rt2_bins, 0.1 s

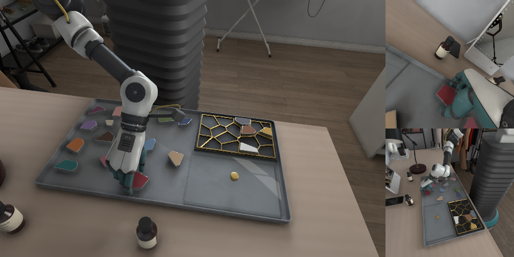R 243 -619 24, 0 0 -100, 15 -99 0, 38, tips 15 11 124, 15 83 126, 7 44 74, -10 40 66, -22 39 59. Base. Camera 488 -883 544, -25 67 -70, 92 40 5

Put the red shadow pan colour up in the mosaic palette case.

0 128 128 128 128 128 128 159 128 130 128 128 126 128 128 128 128 128 128 128 128 128 128 128 128 128
